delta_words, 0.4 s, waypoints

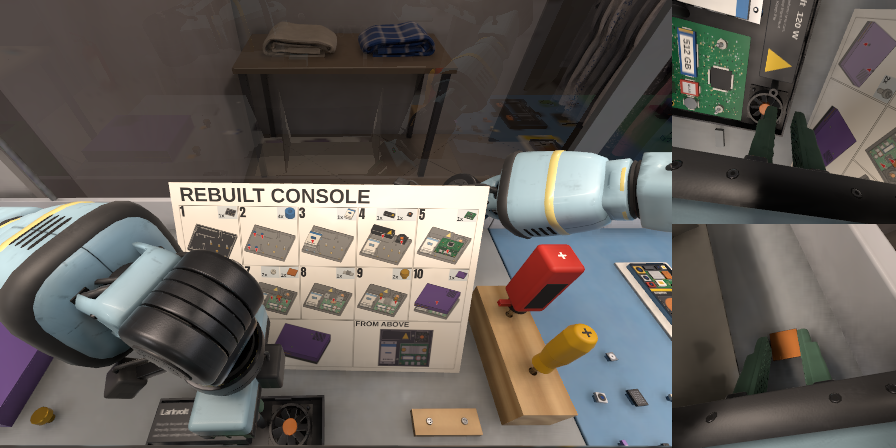R 85 506 401, -66 74 10, 16 0 99, 29. L -98 410 98, 0 100 0, -2 0 100, 17. Base. Head 0 47. Camera 522, 0 74 68, 100 0 0

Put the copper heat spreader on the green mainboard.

R left 1 up 59 away 1 tipaway 0 close 3 L right 0 B500500500
